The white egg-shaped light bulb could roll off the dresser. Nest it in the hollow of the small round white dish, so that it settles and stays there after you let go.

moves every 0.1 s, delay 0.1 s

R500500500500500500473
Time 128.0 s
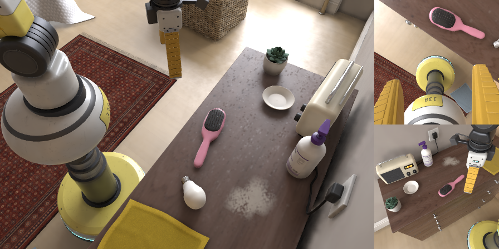C555 R489632397500600500522500402111e385531400

R501501496500502500500
R502504488499506499500
R504507479499511497500
R505510470498515496500
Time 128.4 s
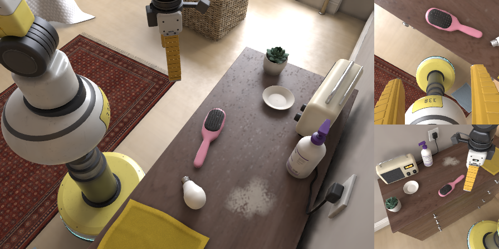C555 R489634392502600499514499401086e386531400

R506512465498518496500
R506513463497519496500
R506513463497519496500
R506513464497519496500
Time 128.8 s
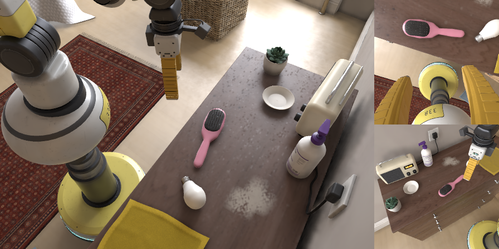C555 R492639378507600496488497401084e390530401

R507515464497519496500
R507515465497519496500
R506515466496519496500
R506516466496519495500
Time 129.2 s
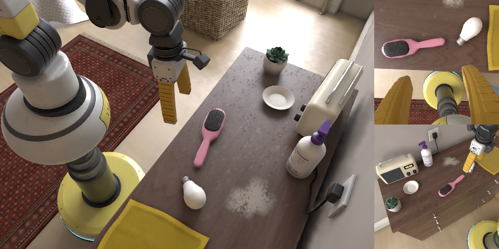C555 R494645363510599490461495408084e398530399

R507518466497518495500
R507518465497519496500
R506519467497519496500
R506520468497519496500
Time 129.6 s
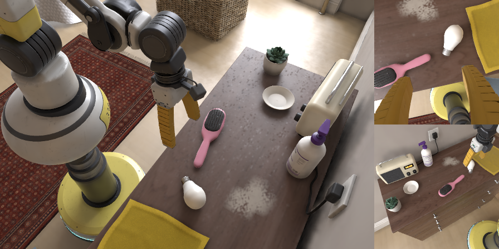C555 R497653349513598484438495422084e408531395

R506522469497518496500
R506524469497519496500
R507526472497519496500
R506527475498518496500
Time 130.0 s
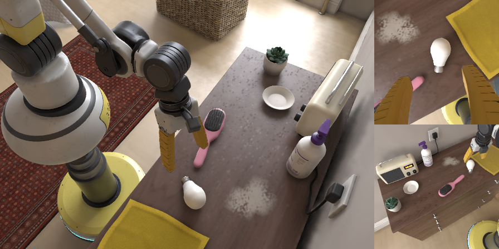C555 R500663337514596477419497441084e420533388

R505526480498516497500
R504523485498514497500
R503518490498510498500
R502514494
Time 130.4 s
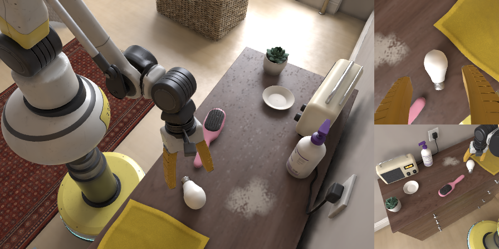C555 R502673330513595472409500459084e431538382

R501510496500501500500
hold
hold
hold
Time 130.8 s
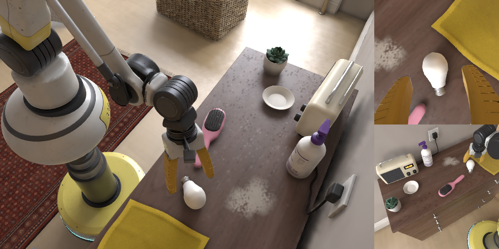C555 R502675329513595472409500460084e433539380

R501500500
R501502499
R502508498
R503516495
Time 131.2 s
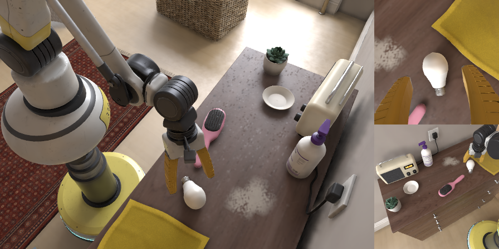C555 R502676328513595472409500459084e434540379

R505524493
R505527492
R504525493
R503520494
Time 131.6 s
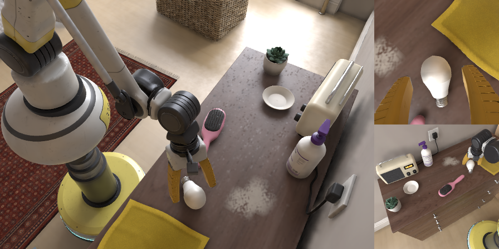C555 R504687325513595472409500459084e444546373

R502514496
R501509497
hold
hold
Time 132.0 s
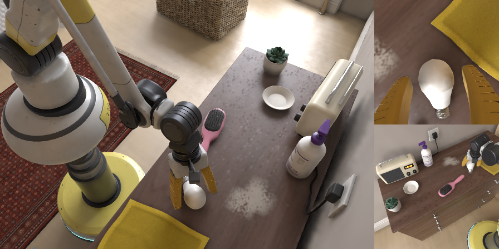C555 R505691324513595472409500459084e447549371

R500500500500500500467
hold
hold
hold
hold
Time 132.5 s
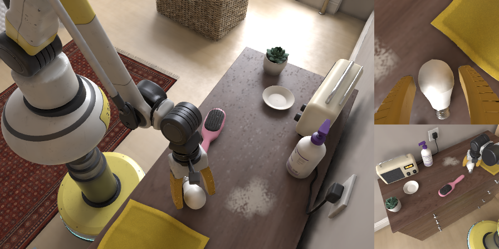C555 R505691324513595472409500459055e447549371

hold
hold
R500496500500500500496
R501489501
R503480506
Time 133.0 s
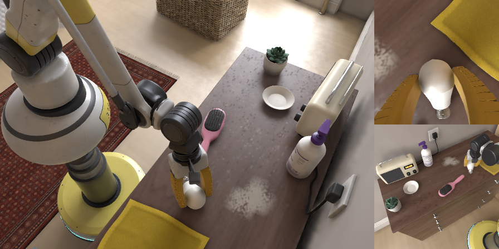C555 R505690324512595472409500459055e446548372

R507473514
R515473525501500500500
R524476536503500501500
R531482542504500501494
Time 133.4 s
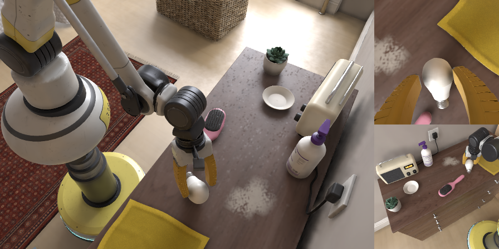C555 R509680331512596473409500460057e440542380

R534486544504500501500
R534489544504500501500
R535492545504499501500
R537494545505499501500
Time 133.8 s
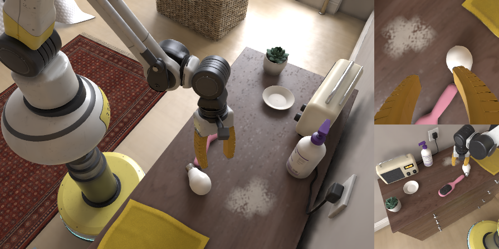C555 R522674349509597478408500460051e443542387

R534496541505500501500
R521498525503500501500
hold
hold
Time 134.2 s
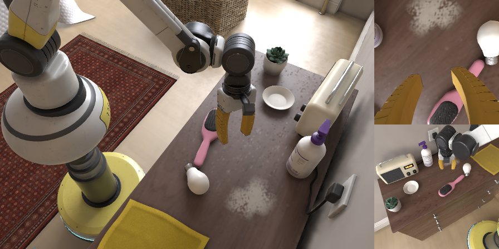C555 R533672363507598482409499460051e447544390

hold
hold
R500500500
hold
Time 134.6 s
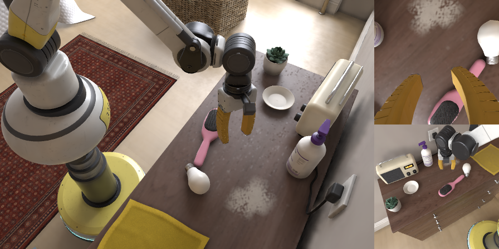C555 R533672363508598482409500459051e447544390

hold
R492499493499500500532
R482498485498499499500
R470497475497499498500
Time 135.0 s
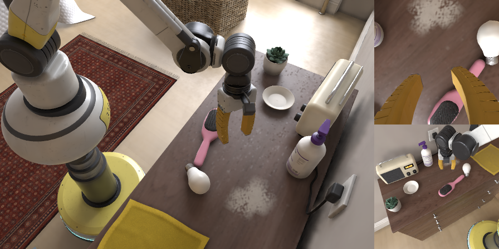C555 R531672361508598481409499459051e445543389

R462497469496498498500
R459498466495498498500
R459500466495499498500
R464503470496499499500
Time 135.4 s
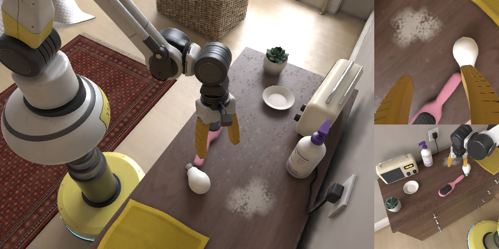C555 R516671348512596476410501457084e435538387

R473506478497499499500
R483508485497499500500
R490508492
R496506497
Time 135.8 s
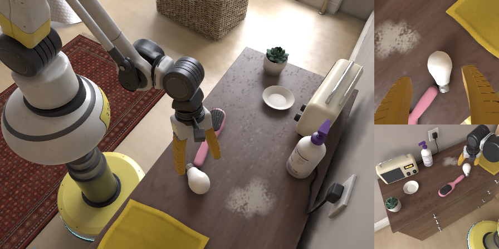C555 R506674340514595473410500455084e433538384

hold
hold
hold
hold
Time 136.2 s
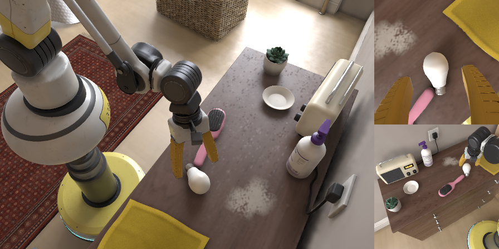C555 R505675340513595472410500456084e434538384

hold
hold
R501508497
R503516495
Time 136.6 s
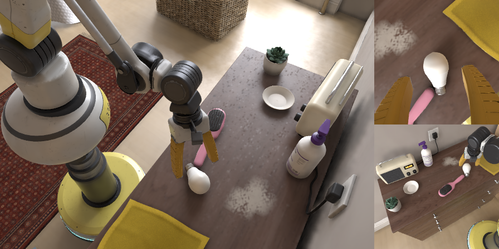C555 R505675339513595472410500456084e435539384

R505525492
R505528492
R503526493
R503521494
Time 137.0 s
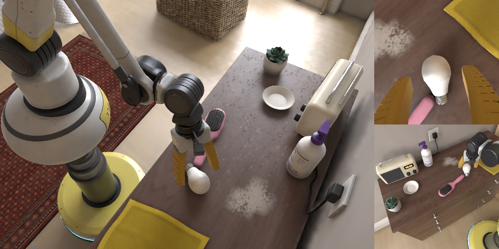C555 R507685336513595472410500456084e445545378

R502514496
R501509497
hold
hold
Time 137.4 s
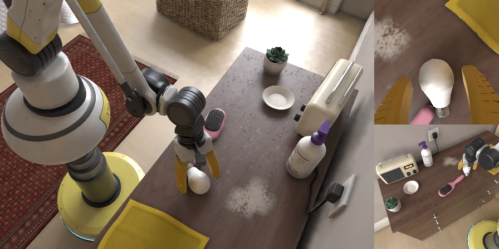C555 R508691335513595472410500456084e448548376

R500500500
hold
R500500500500500500467
R500500500
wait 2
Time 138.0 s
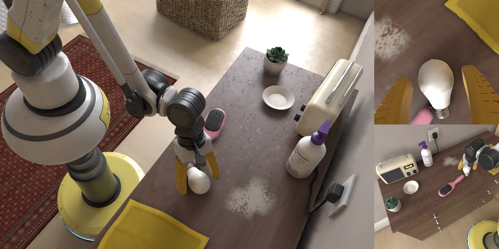C555 R508691335513595472410500456084e449548376

hold
hold
R500499500
R500494500
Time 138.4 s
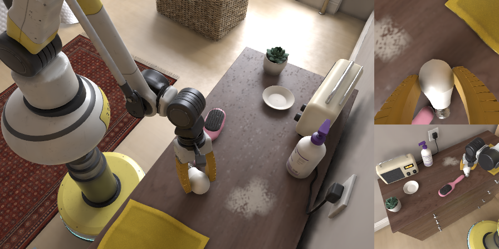C555 R508691335513595472410500456055e448548376

R500486500
R499477500
R501470503501500500500
R509466514502500501500
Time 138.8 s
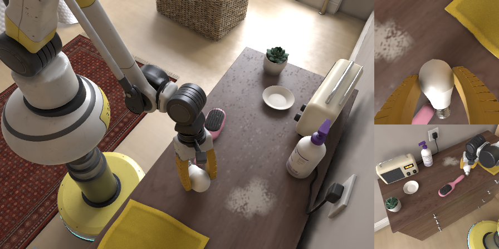C555 R508684335513595473410500456055e441543379

R520467526503500501500
R529475536504500501500
R534484540504500501500
R536491542504500501500
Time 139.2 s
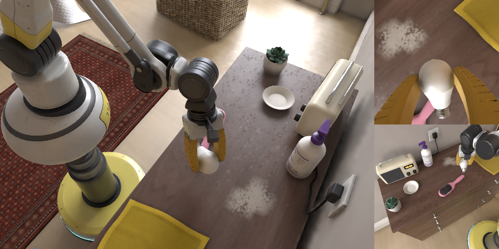C555 R516672346511597477410499456055e438540386

R538494544504500502500
R538496543504499501500
R538497542505499501500
R538499541505500501500
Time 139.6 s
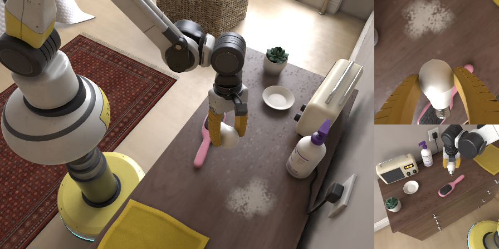C555 R531669363508598482410499456055e445543391

R538501541505500501500
R539502542504500501500
R539502542504500501500
R539503541504500501500
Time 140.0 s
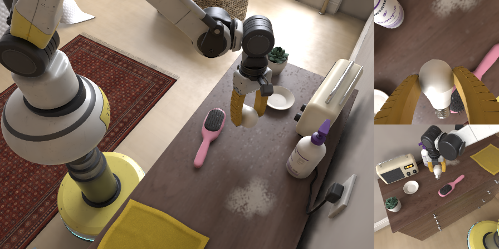C555 R547669380506599487410499456055e455549396

R540504541505500501500
R540505540505500501500
R540507540504500501500
R539510539504499501500
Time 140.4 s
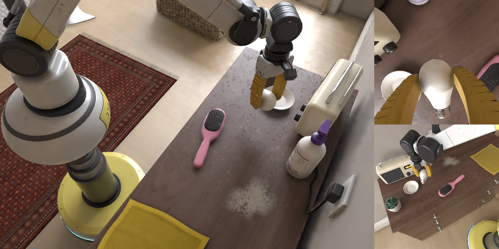C555 R563671397503600493410499456055e466559401

R538513536504499501500
R531517528503500500500
R522520518
R513519509
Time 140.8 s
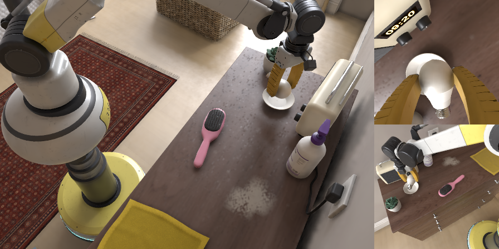C555 R577677410501600496410499456055e476572405

R505515503
R501509500
hold
R500500500
